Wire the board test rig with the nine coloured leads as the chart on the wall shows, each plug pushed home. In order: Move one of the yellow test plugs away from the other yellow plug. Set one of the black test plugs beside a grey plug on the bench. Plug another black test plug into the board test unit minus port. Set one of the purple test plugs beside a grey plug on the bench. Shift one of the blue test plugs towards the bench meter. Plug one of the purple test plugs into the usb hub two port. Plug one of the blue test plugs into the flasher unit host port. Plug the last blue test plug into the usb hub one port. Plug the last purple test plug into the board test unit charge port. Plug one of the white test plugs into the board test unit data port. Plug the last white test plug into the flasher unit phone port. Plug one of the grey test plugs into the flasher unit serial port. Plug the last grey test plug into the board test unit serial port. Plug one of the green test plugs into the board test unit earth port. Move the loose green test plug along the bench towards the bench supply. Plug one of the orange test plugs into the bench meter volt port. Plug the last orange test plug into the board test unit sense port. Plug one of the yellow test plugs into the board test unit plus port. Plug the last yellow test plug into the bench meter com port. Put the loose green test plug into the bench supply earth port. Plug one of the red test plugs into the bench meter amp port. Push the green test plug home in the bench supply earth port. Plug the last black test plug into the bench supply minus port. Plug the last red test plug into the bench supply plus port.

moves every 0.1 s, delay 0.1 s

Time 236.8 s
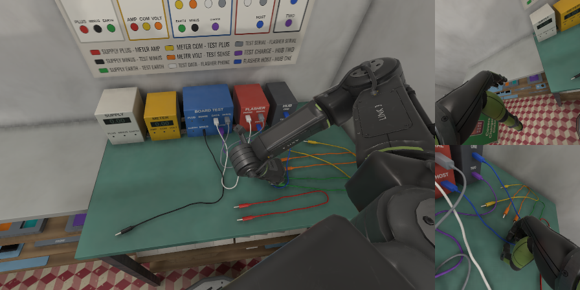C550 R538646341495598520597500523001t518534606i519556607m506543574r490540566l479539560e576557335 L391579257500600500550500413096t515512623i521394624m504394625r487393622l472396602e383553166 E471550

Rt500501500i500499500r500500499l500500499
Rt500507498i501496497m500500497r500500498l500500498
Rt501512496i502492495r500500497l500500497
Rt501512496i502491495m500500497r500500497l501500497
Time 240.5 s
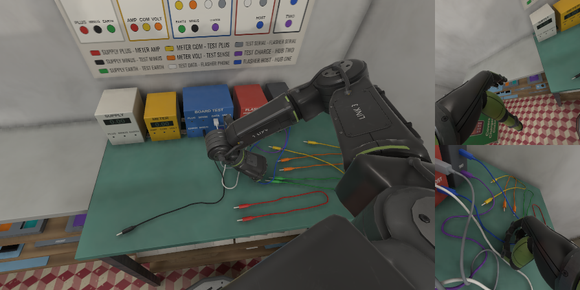C550 R528646344502598520600500492000t518537607i520551608m506545563r490543556l478542551e564560338 L391579257500600500550500413096t515512623i521394624m504394625r487393622l472396602e384553165 E471550

Rt499489499i497519500m500499507r500497509l501498507
Rt500488501i498516501
Rm500501505l500500504
Rr500500502
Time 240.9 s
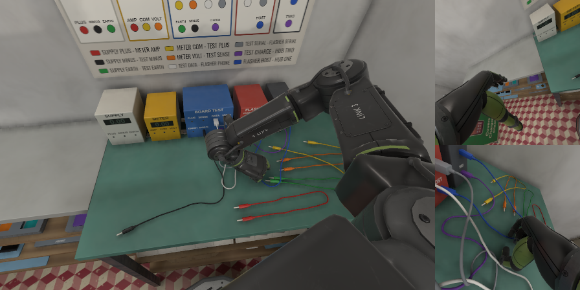C550 R528646344502598521600500492015t517526606i517569608m506543570r490540565l479540558e564560338 L391579257500600500550500413096t515512623i521394624m504394625r487393622l472396602e384553165 E471549

Rt500499500m500500503r500500501
R501497500
R501493500
R500486499
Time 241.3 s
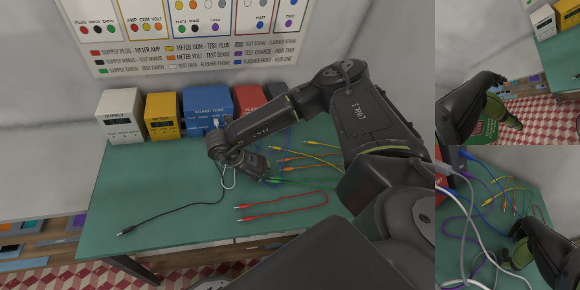C550 R528645345502598520600500492018t517524607i517570608m506544574r490540566l479539559e564559338 L391579257500600500550500413096t515512623i521394624m504394625r487393622l472396602e384553165 E471550

R500477499
R501470498
R500468494
R500472491
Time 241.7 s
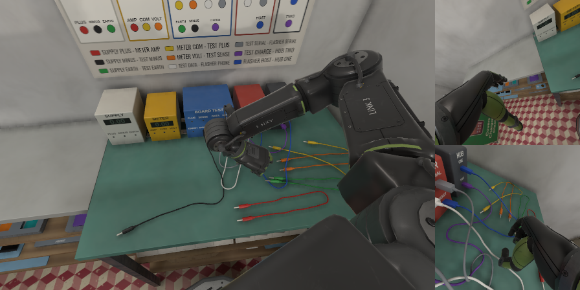C550 R528634344502598521600500492018t517524607i517570608m506543574r490540566l479539559e566555338 L391579257500600500550500413096t515512623i521394624m504394625r487393622l472396602e384553165 E471549

R500479492e502488499
R499487494
R500494496
hold
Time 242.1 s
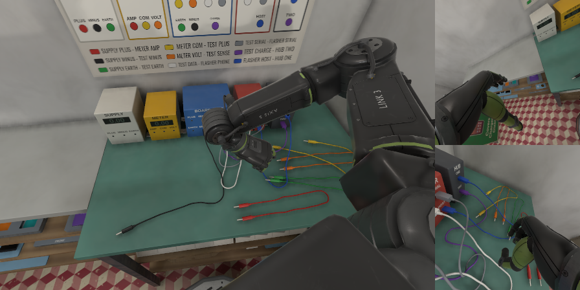C550 R527625341502598521600500492018t517524607i517570608m506543574r490540566l479539559e568549338 L391578257500600500550500413096t515512623i521394624m504394625r487393622l472396602e383553166 E471550

R501500500
hold
R503500499500503501500t500505500i500495500
R508500498500509503500
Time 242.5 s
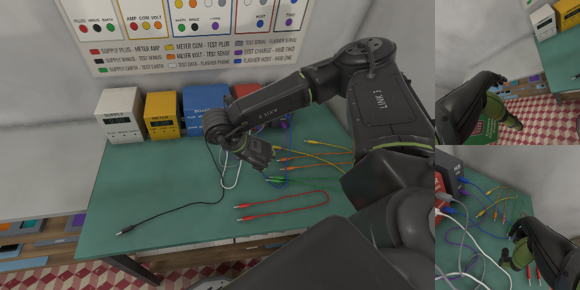C550 R527625341502598520600500491018t517524607i517570608m506543574r490540566l479539559e568549338 L391578257500600500550500413096t515512623i521394624m504394625r487393622l472396602e383553166 E471549

R513501497500515506500
R518501497499520509500i500498500
R521502497500523510500t500500499i501497499
R521502497501524510500t500500499i500499500
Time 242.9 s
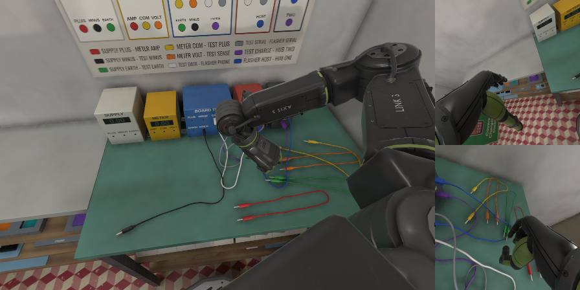C550 R533626340497598520594510466010t517529607i517565608m506543574r490540566l479539559e576550335 L391578257500600500550500413096t515512623i521394624m504394625r487393622l472396602e383553166 E471550

R521502497501524508500t500501499i501496499
R521502497502525506500t500501500i500501500
R521502496501525503500
R521502496500525500500t500500501
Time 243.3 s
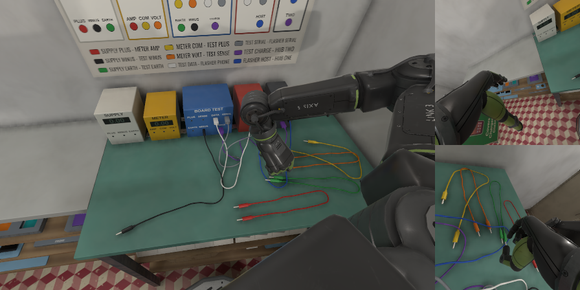C550 R542627339495597524573520435009t517530606i518563607m506543574r490540566l479539559e590552327 L391578257500600500550500413096t515512623i521394624m504394625r487393622l472396602e383553166 E471549

R521501497498526498500e514500490
R520501498496525496500e509499493
R520502498495524495500e506500495
R520503497493524494500
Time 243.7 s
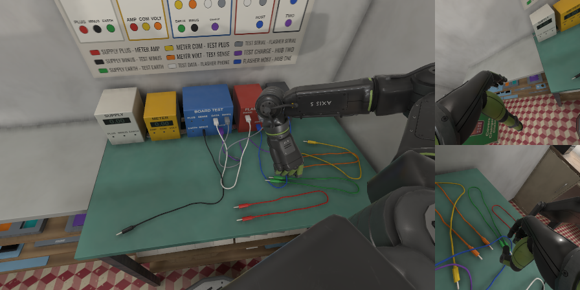C550 R551629338508598520543515411009t517530607i518565608m506543574r490540566l479539559e597552323 L391579257500600500550500413096t515512623i521394624m504394625r487393622l472396602e383553166 E471549

R519504497492524494500
R519507498492524495500
R516510498494519497500
R509512498497509499500
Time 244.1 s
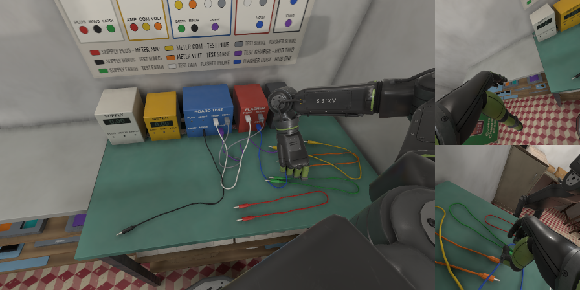C550 R560632337520598503509501400009t517530607i518565608m506543574r490540566l479539559e599554321 L391579257500600500550500413096t515512623i521394624m504394625r487393622l472396602e383553165 E471550

R503510499
R500505499
hold
hold
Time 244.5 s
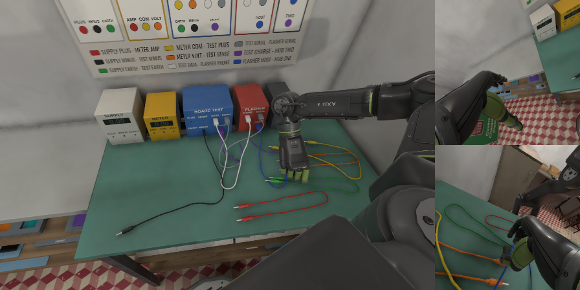C550 R562636336521598501504500400009t517530607i518565608m506543574r490540566l479539559e599555321 L391579257500600500550500413096t515512623i521394624m504394625r487393622l472396602e383553165 E471549

R500499500
R502502501
R506509501
R508514502
R508515502
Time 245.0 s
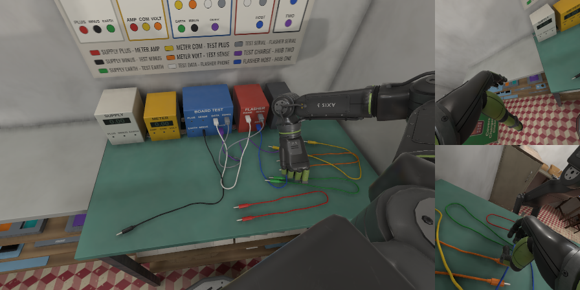C550 R563638337521598501505500400009t517530607i518565608m506543574r490540566l479539559e598556321 L391579257500600500550500413096t515512623i521394624m504394625r487393622l472396602e383553165 E471549

R506513501
R503510500
R501508500
R500506499
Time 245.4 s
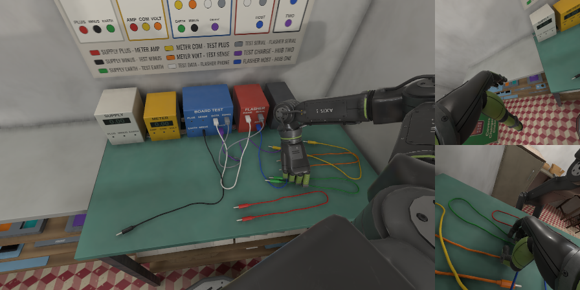C550 R565644338521598501505500400009t517530607i518565608m506543574r490540566l479539559e597557322 L391579257500600500550500413096t515512623i521394624m504394625r487393622l472396602e383553165 E471549

R500504499
hold
hold
hold
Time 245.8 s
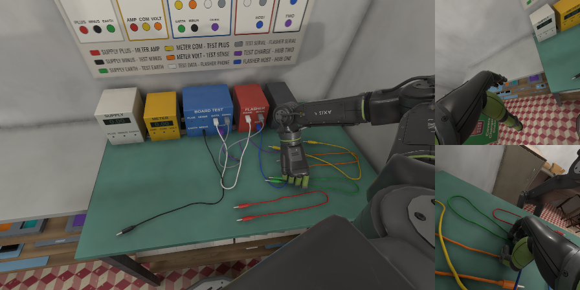C550 R565646338521598501505500400009t518530606i518565607m506543574r490540566l479539559e597558322 L391579257500600500550500413096t515512623i521394624m504394625r487393622l472396602e383553166 E471549

Rt499505500i500496501
hold
Ri500495500
Ri500494500
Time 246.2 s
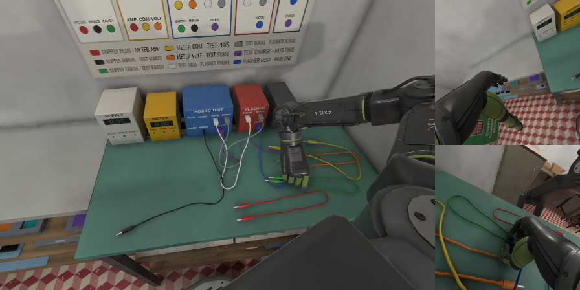C550 R565646338520598501505500400005t518533606i518563608m506543574r490540566l479539559e597558322 L391579257500600500550500413096t515512623i521394624m504394625r487393622l472396602e383553166 E471549

hold
Rt499500500i501495500
Rt500496500i501494499
Ri501494499
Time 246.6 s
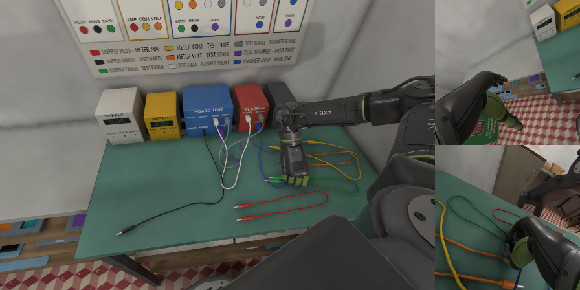C550 R565646338520598501505500400001t518534607i518558609m506543574r490540566l479539559e597558322 L391579257500600500550500413096t515512623i521394624m504394625r487393622l472396602e383553166 E471549

Ri501494499
Ri500495499
Ri500495499
hold
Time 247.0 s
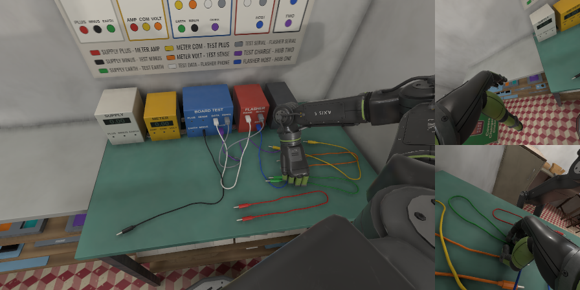C550 R565646338521598501505500400002t518531606i519552607m506543574r490540566l479539559e597558322 L391579257500600500550500413096t515512623i521394624m504394625r487393622l472396602e383553166 E471549

Ri500496499
Rt500504499i501498499
Rt500508497i501495497m500500497r500501498l500500498
Rt501513495i502491494r500500497
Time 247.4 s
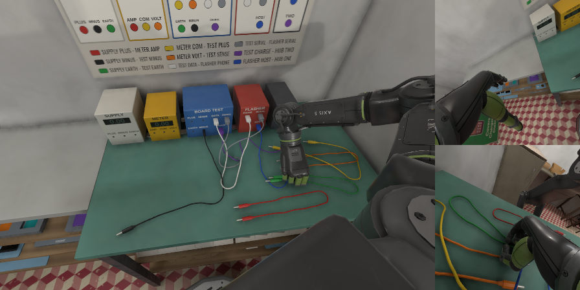C550 R565646338520598501505500400000t518533606i520549607m506543574r490540566l479539559e597558322 L391579257500600500550500413096t515512623i521394624m504394625r487393622l472396602e383553166 E471550

R500498500t501513494i502490493m500500497l501500497
R500495499t501513494i502489493m500500497r500500497
R505494499t501512494i502490493m500500497r500500497l501501498
R514494500t500508497i501493496m500500497l500500498
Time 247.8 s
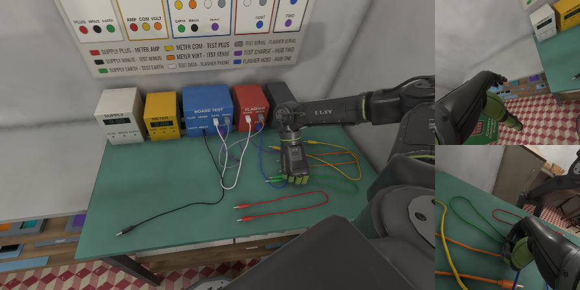C550 R565645338520598501505500400000t518535606i520548607m507544570r490540562l479539556e597558322 L391579257500600500550500413096t515512623i521394624m504394625r487393622l472396602e383553165 E471549

R520494500t500508496m500500497r500500497l500500498
R521492500t500509496m500500497l500500498
R517490499i501493495m500500497r500501497l500501498
R511489499m500500497l500501498
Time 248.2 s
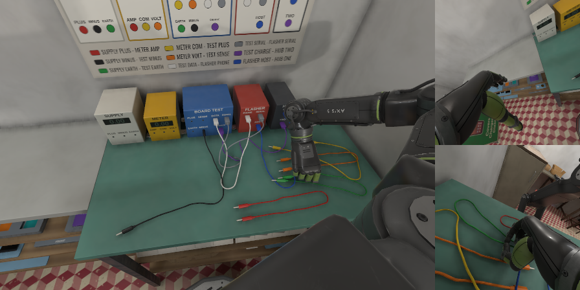C550 R573642338520598501505500400000t518535607i520548607m507544566r490540559l479540554e601557318 L391579257500600500550500413096t515512623i521394624m504394625r487393622l472396602e383553165 E471550

R506491500t500510495i501492494m500501498r500501498l500501498
R502495500m500501498
Rr499501499l500501499
Rm500501499l500501499
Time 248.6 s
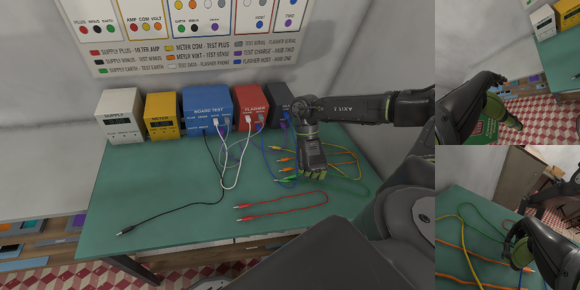C550 R576639338520598501505500400000t518536607i520548607m507544563r490541557l478541552e604556315 L391579257500600500550500413096t515512623i521394624m504394625r487393622l472396602e383553166 E471550

Rt501511494i502491493r499501499
Rr500502499
hold
R499499500
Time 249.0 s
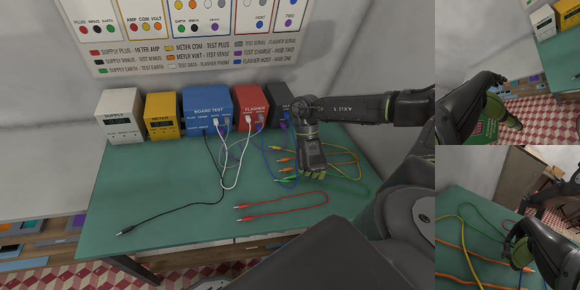C550 R576639338520598501505500400000t518536607i520548607m507545562r490543556l478542551e604556315 L391579257500600500550500413096t515512623i521394624m504394625r487393622l472396602e383553165 E471549

Ri502490493
Rt501512494
Rt501512493
Ri502490492
R501498499500501500500t501513493
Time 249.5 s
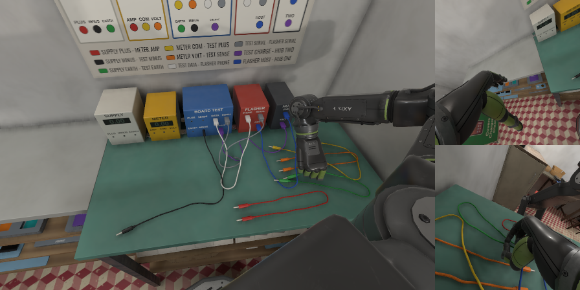C550 R575639338521598501505500400000t518536607i520548607m507545562r490543556l478542551e604556316 L391579257500600500550500413096t515512623i521394624m504394625r487393622l472396602e383553165 E471549

R506490498500505500500i502489492
R510478496500510500500
R504464494500515500500t501513492i502489491
R493453493500518500500t501514492
